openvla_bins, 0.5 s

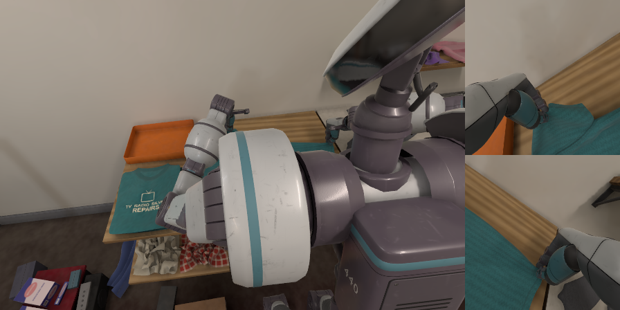R 486 -73 1191, 7 69 72, -10 -71 69, 0, tips 21 46 153, 30 63 155, 6 60 153. L -15 -128 1202, 7 69 73, 9 72 -69, 0, tips 21 -48 154, 31 -65 155, 8 -62 154. Base. Camera 1660, -6 -71 -71

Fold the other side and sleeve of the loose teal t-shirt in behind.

129 128 114 134 128 127 0 128 128 128 128 128 128 128 128 128 130 134 88 136 126 129 0 128 128 128 128 128 128 128 128 128 128 128 128
